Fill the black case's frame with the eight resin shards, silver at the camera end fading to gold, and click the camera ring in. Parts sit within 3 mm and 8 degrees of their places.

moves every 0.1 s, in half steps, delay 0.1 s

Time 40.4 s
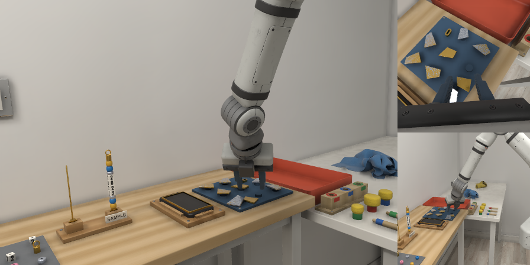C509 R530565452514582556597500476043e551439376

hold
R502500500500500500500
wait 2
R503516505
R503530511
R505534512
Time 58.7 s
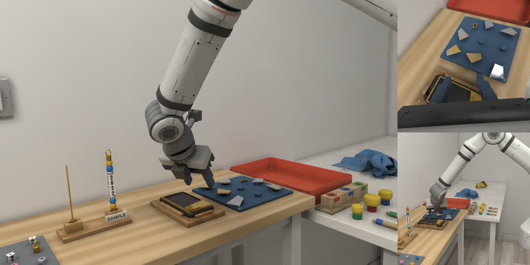C509 R500561453523575562592504462050e532449372

R511508583500448498500
R511514571500458498500
R509518556501470496500
R504516534500484498500
R502510519
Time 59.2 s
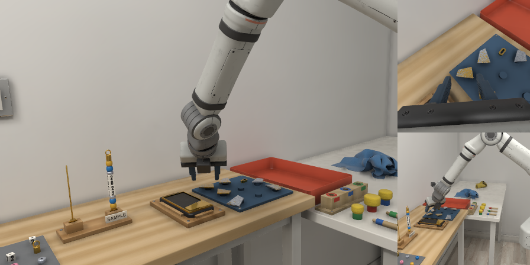C509 R502564471500575566600501500050e541452381

hold
R500500502502500500500
hold
hold
R500500500
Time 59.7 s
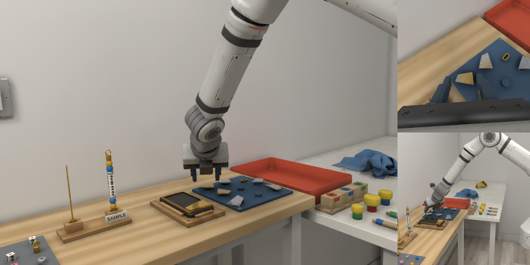C509 R503565474498574567600500502050e541453383

R499506504
R500516510
R501522515
R501520513
R501514506
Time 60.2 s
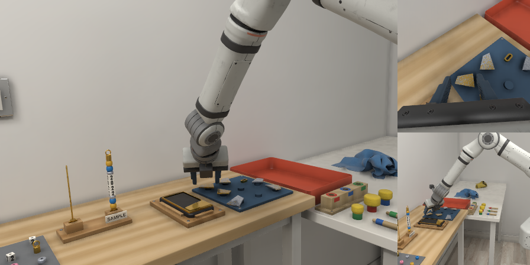C509 R502567475498574567600500502050e541456385

R500508502
hold
R500502500
hold
R500500500500500500497
R500500500500500500496
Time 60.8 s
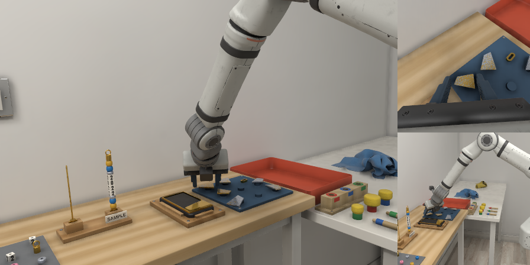C509 R502570476498574567600500502050e540458386

hold
R500500498500500500497
hold
R500498498500500500497
R500498500
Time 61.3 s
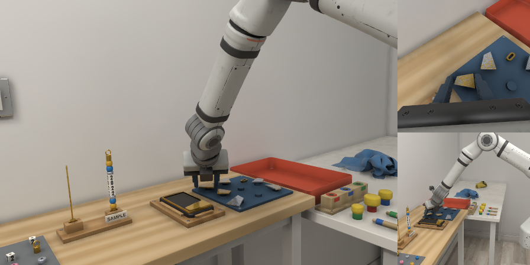C509 R502570476498574567600500502041e540458386

hold
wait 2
R500492500
R499482498
R492472482500504500500
R484470463500510500500
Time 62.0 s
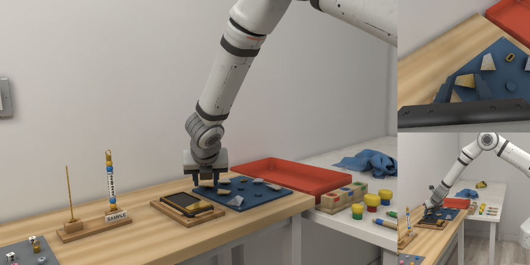C509 R502568476498574567600500502041e541457385

R475472444502522500500
R473478436501530502500
R471482433501536502500
R473488434502536500500
R475492436502536500500
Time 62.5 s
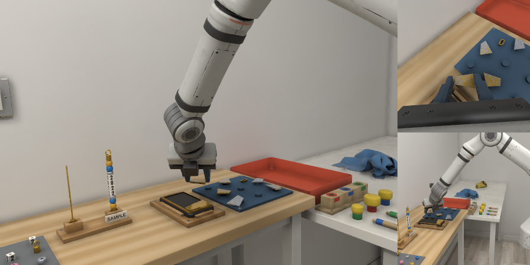C509 R497562463510574567599502483041e535452377

R474494438502536500500
R476496440500536500500
R474500438498536500500
R472504438498536501500
R472504438498534501500
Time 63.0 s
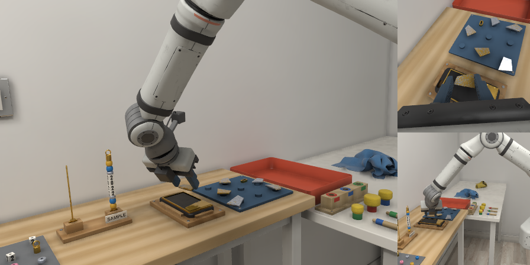C509 R490561448530573561589503454041e526454369

R477508445498528500500
R480512454497520497500
R487512470499512498500
R494510484
R498504493
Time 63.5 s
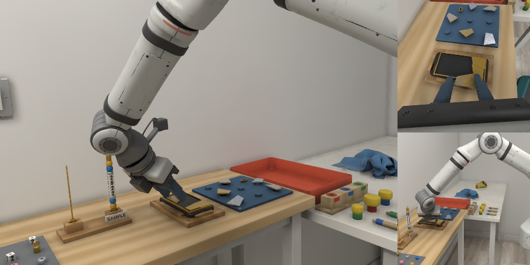C509 R485563435542574552577501436041e519459365

R499500498498500500500
hold
hold
R502500500
R506500508
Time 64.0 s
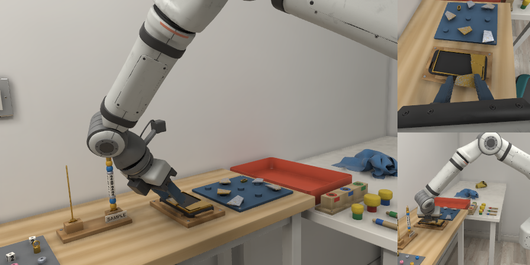C509 R484564434543574551576501435041e518460365

R513502522
R520504530
R520506528
R514508518
R508508510
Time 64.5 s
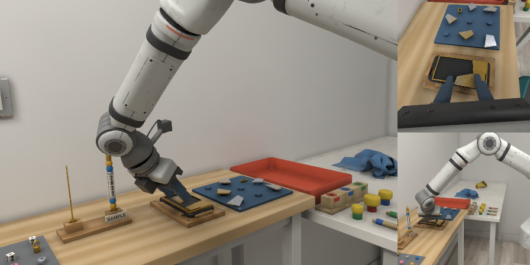C509 R488565439543574551576501435041e520460368

R503510505
R502510500
R502508499
R503504495
hold
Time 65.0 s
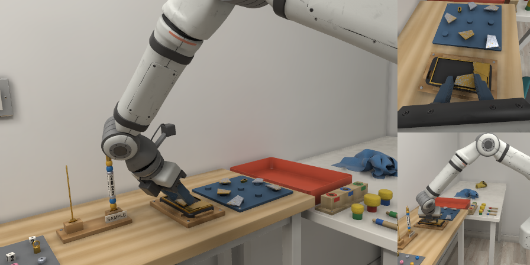C509 R489567440543574551576501435041e520462369

R501500496
hold
hold
hold
R500500500500500500506
hold
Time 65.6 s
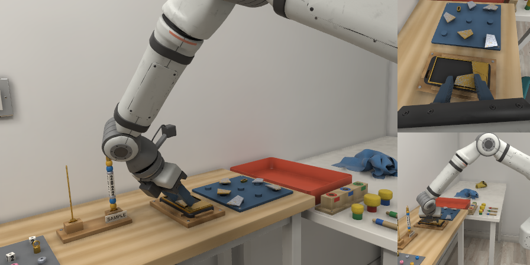C509 R489567440543574551576501436041e520461369

hold
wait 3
R500490500
R502482500502498500497
R514474512502492500500
R528476521504486501500
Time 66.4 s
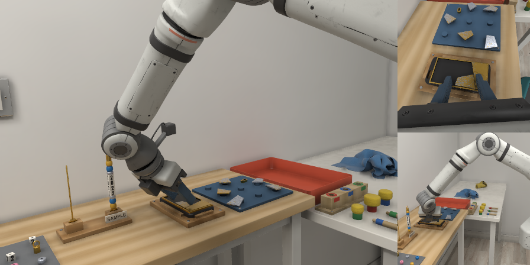C509 R489566440542574552577501436047e520460368

R537478534504476499500
R542484539504468499500
R542488539504464499500
R544494540502464499500
R544498540500464498500
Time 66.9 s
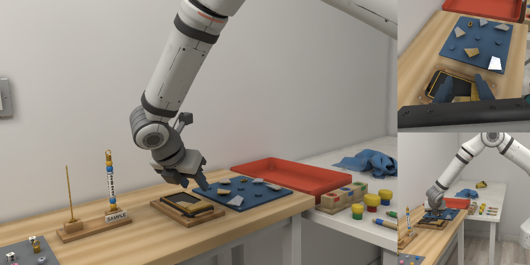C509 R497561448530572562589503454044e528451369

R544502540498464500500
R545504542496464501500
R547510543494464501500
R542512537494472501500
R536516529494480501500
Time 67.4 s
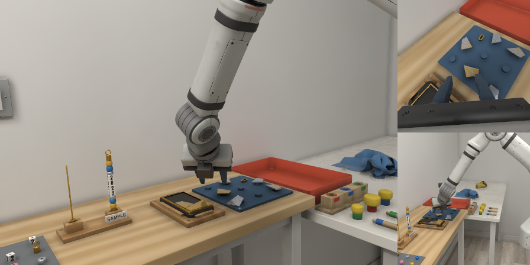C509 R509562458510573567599501483044e540446375

R522512520
R514512512498494500500
R505506505
hold
hold
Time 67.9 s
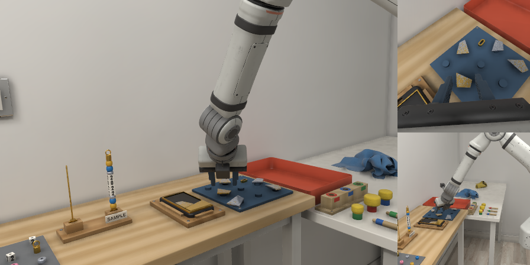C509 R514565463504576565600501493044e545446379

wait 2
R501510506
R501520513
R501524515
R500518510
R501510504
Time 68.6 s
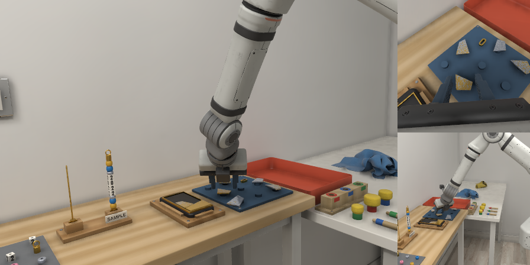C509 R514568465504575565600501493044e544449381

R502506500
hold
hold
R500500500
R500500500500500500497
hold
